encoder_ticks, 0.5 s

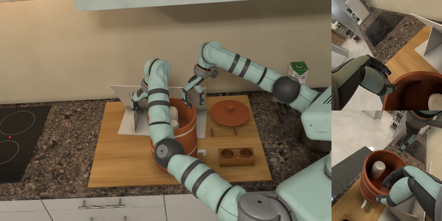R joints 100 11 -44 34 122 -109 28, 543 48 324, -32 -5 -95, 52 83 -22, 28, tips 13 19 105, 18 60 106, 4 60 105. L joints 85 34 -32 55 95 -147 138, 629 214 319, -4 -21 -98, -50 -84 20, 25, tips 12 -20 105, 18 -58 105, 3 -58 105. Torso joints 343. Base. Camera -241 573 1127, 67 -34 -66, -51 -86 -7
3189,2174,1548,2439,3436,803,2361,28,13,19,105,18,60,106,4,60,105,3011,2431,1684,2670,3132,378,3614,25,12,-20,105,18,-58,105,3,-58,105,343,0,0,2048

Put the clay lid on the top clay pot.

3115,2319,1550,2628,3423,817,2488,52,13,7,105,18,72,106,4,72,105,2970,2481,1723,2780,3129,408,3430,26,12,-19,104,18,-57,105,3,-57,105,343,0,0,2048
